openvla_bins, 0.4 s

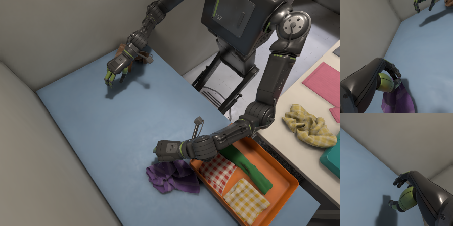R -257 -145 889, -34 65 68, -62 40 -68, 46, tips 15 16 124, 24 77 126, 6 77 125, -10 41 66, -21 39 59. L -21 160 750, -14 44 88, 98 20 6, 0, tips 17 -42 122, 24 -57 124, 6 -55 123, -10 -43 56, -22 -42 51. Base. Camera 830, 5 -46 -88

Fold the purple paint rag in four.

128 128 128 128 128 128 123 128 128 128 128 128 128 128 128 128 128 128 128 128 128 128 116 103 104 129 113 110 0 128 128 128 128 128 128 128 128 128 128 128 128 128 128 128 128 128 128
